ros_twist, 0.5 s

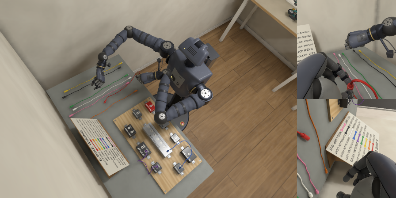R 655 -280 148, 82 8 -56, -8 100 3, 10, tips 15 29 124, 15 65 126, 6 43 74, -10 41 66, -21 39 59. L 348 -168 210, 24 -59 -77, -95 1 -30, 0, tips 13 -37 122, 18 -57 124, 6 -45 63, -10 -42 56, -21 -38 54. Base. Camera 831 455 1448, -33 -31 -89, -84 53 12

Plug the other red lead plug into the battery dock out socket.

right_twist: {linear: {x: 0.019, y: 0.004, z: -0.011}, angular: {x: -0.01, y: -0.01, z: 0.01}}
right_gripper: {position: 0.010}
right_thumb: {thumb_x: 0.000, thumb_y: 0.000, thumb_z: 0.000}
right_index: {index_x: 0.000, index_y: 0.000, index_z: 0.000}
right_middle: {middle_x: 0.000, middle_y: 0.000, middle_z: 0.000}
right_ring: {ring_x: 0.000, ring_y: 0.000, ring_z: 0.000}
right_little: {little_x: 0.000, little_y: 0.000, little_z: 0.000}
left_twist: {linear: {x: 0.044, y: 0.010, z: -0.089}, angular: {x: 0.02, y: 0.23, z: 0.04}}
left_gripper: {position: 0.000}
left_thumb: {thumb_x: 0.000, thumb_y: 0.000, thumb_z: 0.000}
left_index: {index_x: 0.000, index_y: 0.000, index_z: 0.000}
left_middle: {middle_x: 0.000, middle_y: 0.000, middle_z: 0.000}
left_ring: {ring_x: 0.000, ring_y: 0.000, ring_z: 0.000}
left_little: {little_x: 0.000, little_y: 0.000, little_z: 0.000}
cmd_vel: {linear: {x: 0.000, y: 0.000}, angular: {z: 0.000}}
